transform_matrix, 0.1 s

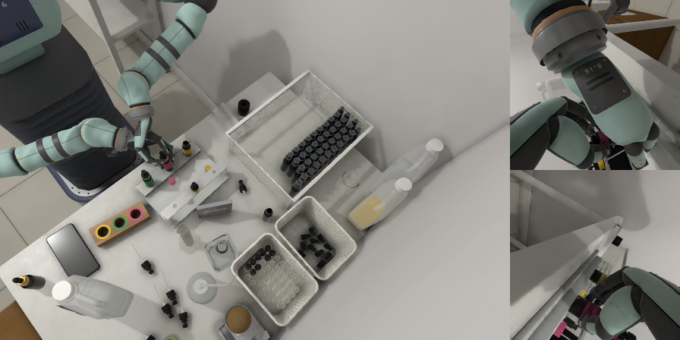R 517 138 46, 95 4 -31, -4 100 0, 17, tips 12 23 104, 19 53 106, 4 52 106. L 517 133 86, 75 26 -61, -33 94 0, 13, tips 11 -25 104, 21 -52 105, 4 -50 104. Base. Camera 917 9 928, -23 32 -92, 66 74 9
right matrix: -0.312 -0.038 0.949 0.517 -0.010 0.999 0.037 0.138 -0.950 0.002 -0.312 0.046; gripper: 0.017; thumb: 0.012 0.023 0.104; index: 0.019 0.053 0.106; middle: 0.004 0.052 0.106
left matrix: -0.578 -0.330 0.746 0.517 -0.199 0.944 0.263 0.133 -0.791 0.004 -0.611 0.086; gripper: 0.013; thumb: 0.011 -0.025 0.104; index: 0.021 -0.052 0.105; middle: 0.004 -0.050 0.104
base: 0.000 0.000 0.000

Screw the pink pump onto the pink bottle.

right matrix: -0.311 -0.037 0.950 0.517 -0.011 0.999 0.035 0.137 -0.950 0.001 -0.311 0.045; gripper: 0.003; thumb: 0.012 0.026 0.103; index: 0.019 0.051 0.105; middle: 0.004 0.050 0.105
left matrix: -0.577 -0.330 0.747 0.517 -0.195 0.944 0.267 0.133 -0.793 0.008 -0.609 0.086; gripper: 0.000; thumb: 0.011 -0.029 0.102; index: 0.021 -0.050 0.104; middle: 0.004 -0.049 0.104
